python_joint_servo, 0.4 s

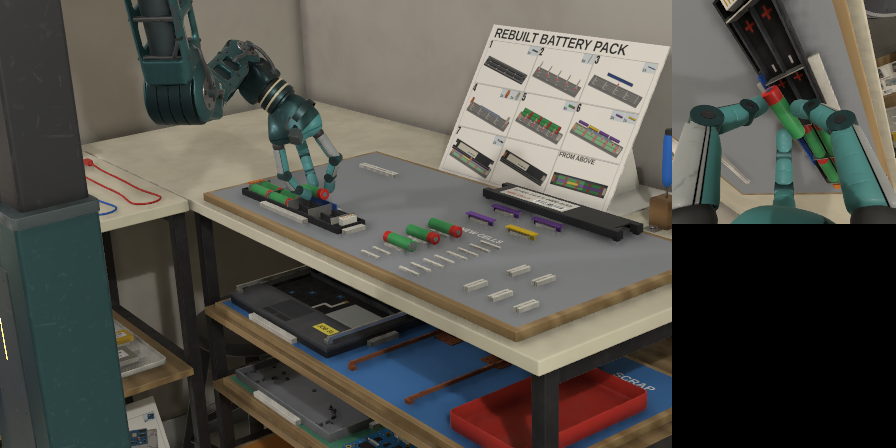R joints -42 9 86 -51 -97 -80, 425 159 63, 22 -7 -97, -47 86 -17, 30, tips 0 -27 153, 14 8 155, -23 14 153. Torso joints 822. Base. Camera -549 -1343 594, 53 79 -32, 81 -58 -6
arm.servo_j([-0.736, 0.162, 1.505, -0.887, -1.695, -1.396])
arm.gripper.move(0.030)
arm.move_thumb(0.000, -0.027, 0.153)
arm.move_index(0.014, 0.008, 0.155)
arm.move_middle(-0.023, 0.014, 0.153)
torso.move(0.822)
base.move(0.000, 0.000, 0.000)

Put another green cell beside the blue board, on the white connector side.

arm.servo_j([-0.738, 0.168, 1.481, -0.890, -1.695, -1.380])
arm.gripper.move(0.015)
arm.move_thumb(0.000, -0.026, 0.152)
arm.move_index(0.004, 0.002, 0.150)
arm.move_middle(-0.022, 0.013, 0.152)
